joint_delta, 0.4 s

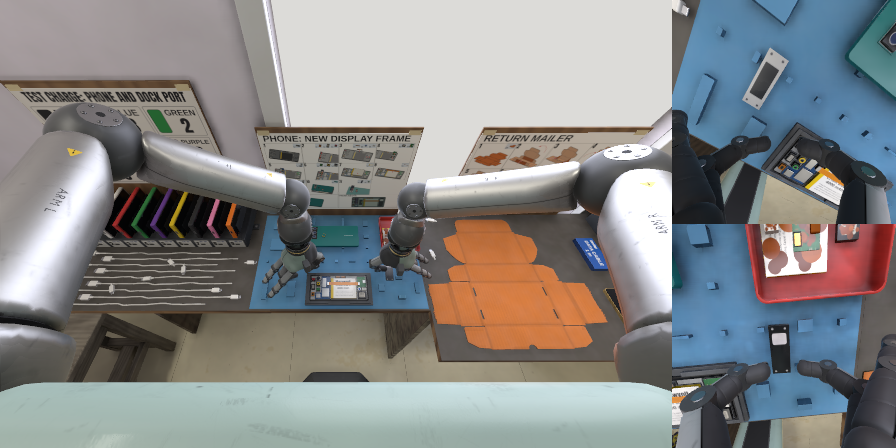R joints 83 31 -117 103 -62 -17 -109, 467 -166 23, 6 -4 -100, -1 -100 4, 27, tips 0 -23 129, 23 102 129, 0 21 131, -23 103 129. L joints 91 17 -125 101 -57 -5 -68, 450 96 36, -2 4 -100, 49 -87 -4, 26, tips 0 23 129, 23 -101 130, 0 -21 131, -23 -103 129. Torso joints 807. Base. Head 0 54. Camera 129 -1 722, 59 0 -81, 0 -100 0

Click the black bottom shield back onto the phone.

R505498490500508503501500t500500500i500500500m500500500r500501499 L497524500504498490395500t500500500i500499499m500500500r500499500 T501 B500500500 E501500
